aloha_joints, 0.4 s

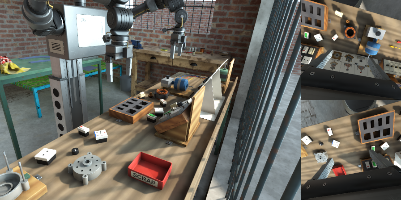R joints 120 32 -116 104 -75 22 159, 536 -253 253, -1 0 -100, 0 100 0, 110. L joints 122 20 -120 86 -75 31 152, 592 216 286, -1 0 -100, 0 100 0, 110. Torso joints 760. Base. Camera 977 -828 457, -42 82 -39, 88 48 6
[2.126, 0.356, -2.087, 1.506, -1.304, 0.535, 2.657, 1.00, 2.094, 0.553, -2.025, 1.812, -1.307, 0.390, 2.779, 1.00, 0.760, 0.000, 0.000, 0.000]

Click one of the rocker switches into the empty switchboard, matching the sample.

[2.120, 0.349, -2.093, 1.487, -1.303, 0.539, 2.645, 1.00, 2.089, 0.548, -2.029, 1.797, -1.306, 0.391, 2.769, 1.00, 0.760, -0.001, 0.000, -0.001]
